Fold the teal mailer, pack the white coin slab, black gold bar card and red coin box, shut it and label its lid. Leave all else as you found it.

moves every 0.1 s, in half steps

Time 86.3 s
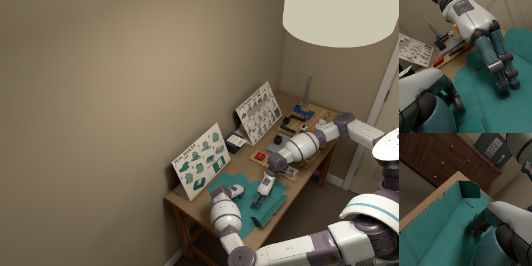C541 R558867512492600505434499425119t522489651i530630653m506630654e677785573 L521870510507599508440511421029t524476633i525408635m508446593e515791381

L494490497t500497500i500504500
L486468491t500496500i501505500
Rt503503501 L478454482i501505500
L469456472t500496500i501505500e492470470
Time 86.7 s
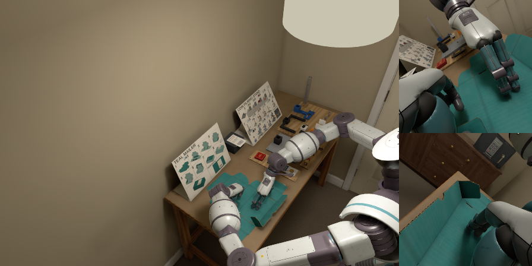C541 R557867512492600505434498425119t522489651i530630653m506630655e677785573 L519864508506599509440511421023t524473633i525413635m508446593e515789378

L461482465497500503500t500496500i500505500
L448512463493500504500i500505500
L455530471490500507500t500497500i501505500
L468526483488500508500t500497500i501505500
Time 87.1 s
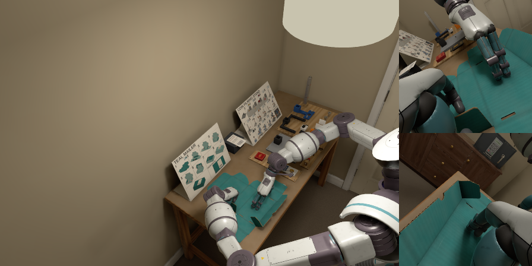C541 R557867512492600505434498425119t522489651i530630653m506630655e677785573 L510865501503600504440505420016t524468634i526419635m508446593e514786375

L486512496488500508500t500497500i501505500
Rm501500501 L496506501t499497500i500505500
Lt499497500i500505500
Lt499496500i500505500
